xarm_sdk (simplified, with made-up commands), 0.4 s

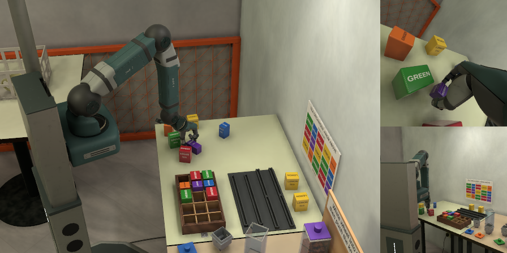R 510 111 34, 3 -9 -100, 94 33 0, 29, tips 15 16 125, 15 76 126, 6 44 74. Base. Camera -216 -1348 1356, 36 71 -60, 89 -46 -2
arm.set_servo_cartesian([509.6, 111.0, 33.9, -179.8, 5.1, 109.5])
arm.set_gripper_position(253)
arm.move_thumb(14.7, 16.4, 124.6)
arm.move_index(14.7, 76.4, 125.6)
arm.move_middle(6.3, 43.7, 73.9)
base.move(0.0, 0.0, 0.0)

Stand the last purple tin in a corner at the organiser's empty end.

arm.set_servo_cartesian([509.6, 111.3, 24.4, -179.9, 5.0, 109.5])
arm.set_gripper_position(250)
arm.move_thumb(14.9, 16.4, 124.6)
arm.move_index(14.6, 76.5, 125.5)
arm.move_middle(6.3, 43.6, 74.0)
